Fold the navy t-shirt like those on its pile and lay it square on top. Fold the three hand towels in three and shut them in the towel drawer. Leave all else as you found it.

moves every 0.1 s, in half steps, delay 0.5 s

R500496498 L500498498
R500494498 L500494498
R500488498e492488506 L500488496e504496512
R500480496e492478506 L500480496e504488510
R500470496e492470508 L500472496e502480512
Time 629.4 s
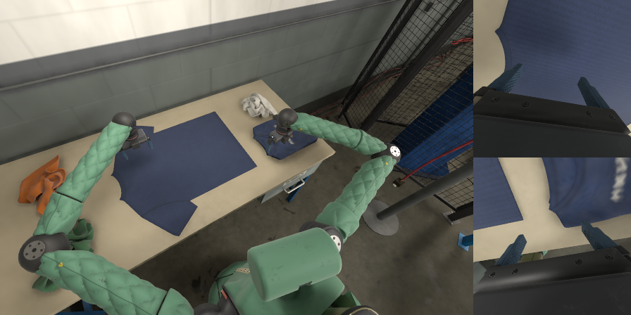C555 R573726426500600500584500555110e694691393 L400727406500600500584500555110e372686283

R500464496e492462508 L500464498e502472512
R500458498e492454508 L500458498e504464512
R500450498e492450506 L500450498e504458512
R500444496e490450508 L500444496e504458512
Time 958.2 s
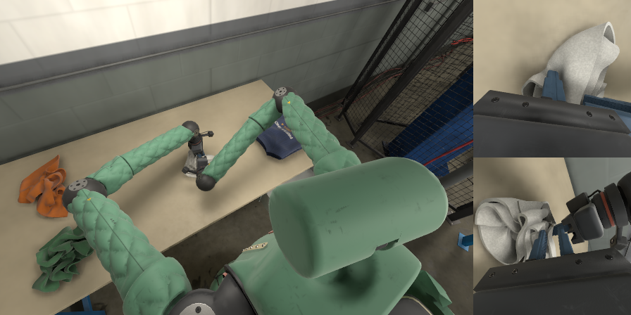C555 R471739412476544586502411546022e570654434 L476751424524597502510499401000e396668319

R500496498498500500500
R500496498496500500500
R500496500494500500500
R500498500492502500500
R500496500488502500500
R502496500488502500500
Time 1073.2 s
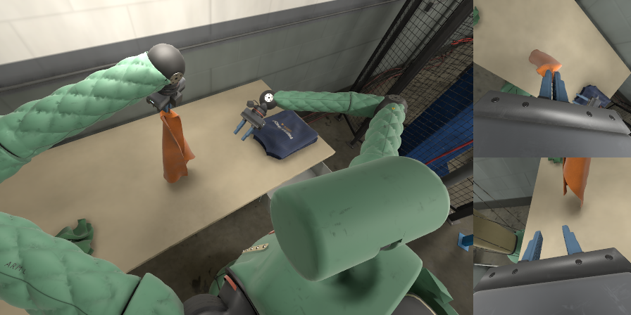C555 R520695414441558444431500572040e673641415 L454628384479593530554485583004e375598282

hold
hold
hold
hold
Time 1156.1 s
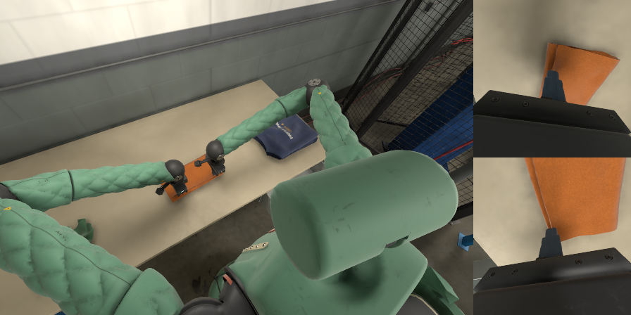C555 R493745392497600505444494583000e602644438 L452745365497600505444494583000e374622291

hold
hold
hold
R500506498 L502506498502500500500
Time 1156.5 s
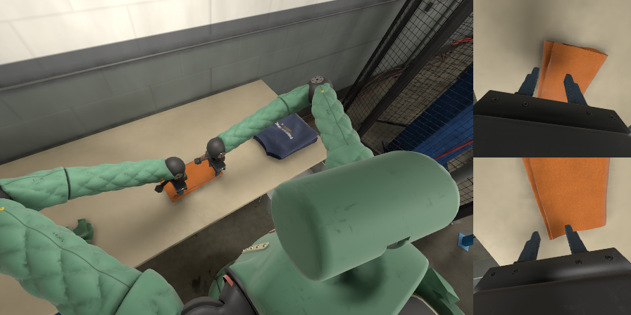C555 R492739393494599509445490583050e603642439 L451739366494599508445490583050e374619290

R498516498 L502516498
R496530498 L502532498
R496540500 L500542500
R496548502 L500548500
R496546502 L502544500
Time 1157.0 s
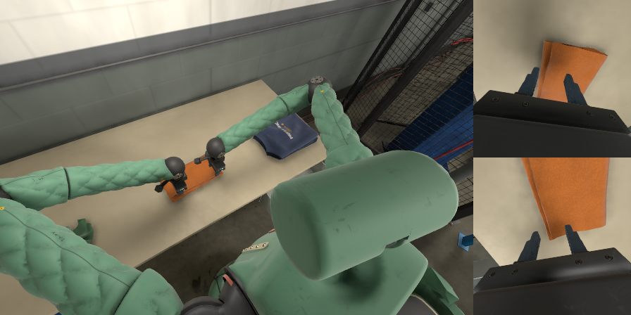C555 R492739393494599508444490583050e603642439 L451739366494599508445490583050e374619290

R496534498502500502500 L502534498
R498522498 L502522498502500500500
R500508498 L502508498
hold
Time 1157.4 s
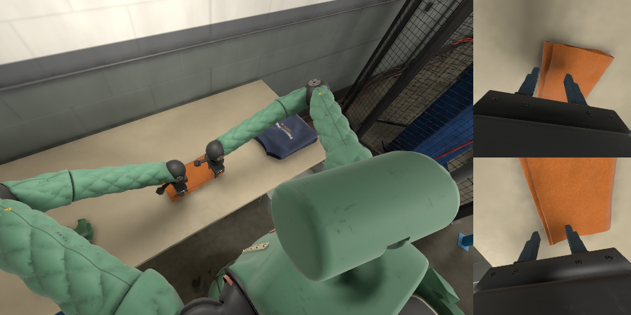C555 R491745393494599508444490583050e601646438 L452745366494599509445490583050e374624291

hold
hold
hold
hold
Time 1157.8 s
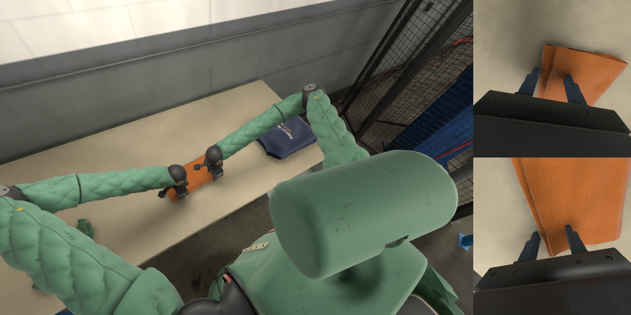C555 R490754394494599509445489582050e599651437 L451753366494599509445489583050e375629292

R500498498 L500500498
R500502498 L500502498
R502504498 L502504498
R502504498 L502504498
R500504498 L500504498
R500504498 L500504498
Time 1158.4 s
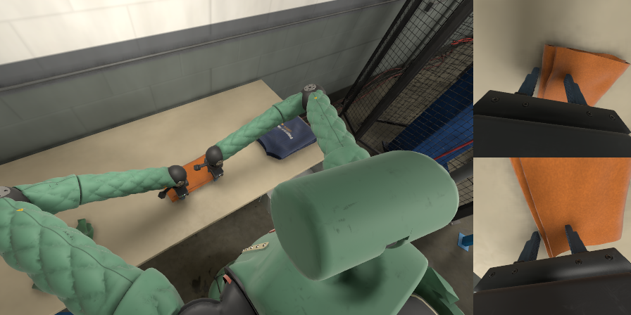C555 R490754394494599509445489582050e599651437 L452754366494599509445489583050e375630292

hold
R502502498 L500502498
hold
R500504498 L500504498
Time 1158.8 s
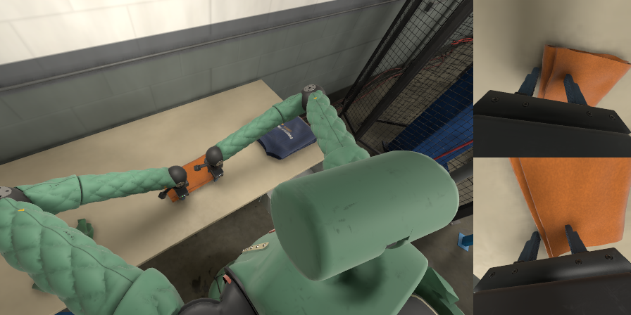C555 R490755394494599509445489582050e599651437 L452755366494599509445489583050e375631293

hold
hold
R502502498
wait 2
R500502498498500498495 L500502498498500500495
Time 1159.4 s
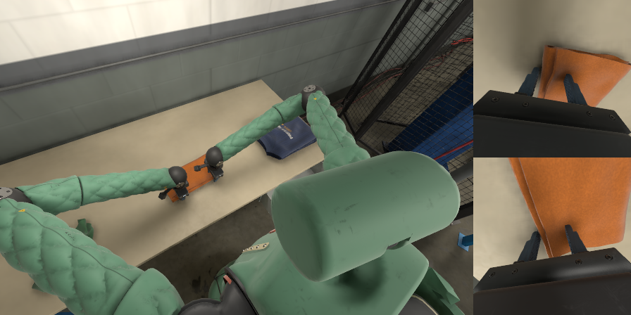C555 R490756394493599510445488582050e599652437 L452756366494599510445489583050e375631293

L500502500
R500504500500500500491 L498504500500500498491
R500504500 L498504500
R500502500498500498494 L500502498498500500494
R500504502 L498504500
R500504502498500498495 L498504500498500500495
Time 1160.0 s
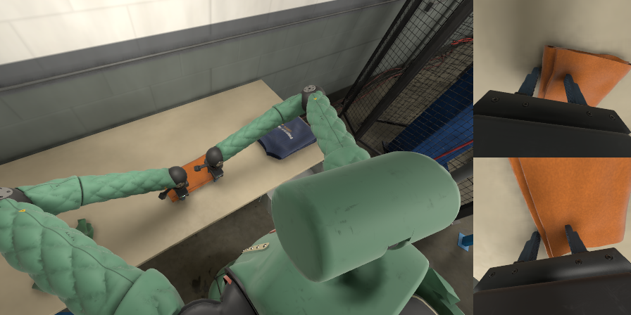C555 R490756394494599510445489582050e599652437 L452756366494599510445488583050e375631293

R500504502500500500500
R500504500500500500495 L500504498500498498495
R500504502 L500504500
R500506500500500498494 L500504498498500498495
